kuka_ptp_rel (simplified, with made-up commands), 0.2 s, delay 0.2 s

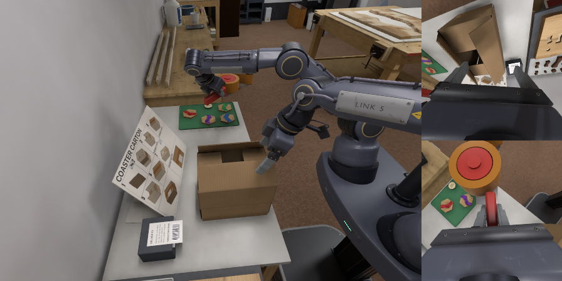R joints 4 50 -22 40 -35 103 -64, 523 -483 1127, -43 -42 -80, -70 72 0, 22. L joints -33 32 17 90 -36 60 41, 449 -77 1151, 32 -12 -94, 36 93 0, 105. Torso joints 583. Base. Camera 628 320 1591, -5 -73 -68, -99 10 -3

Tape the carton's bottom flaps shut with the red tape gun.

R: PTP_REL {A1 0.00, A2 0.16, A3 0.00, A4 -0.22, A5 0.00, A6 0.11, A7 -0.02}
R: GRIP(0.1)
L: PTP_REL {A1 0.11, A2 0.04, A3 0.00, A4 -0.05, A5 0.03, A6 -0.03, A7 -0.12}
SET_base({forward 16.5, left 12.6, turn_left -3.70})
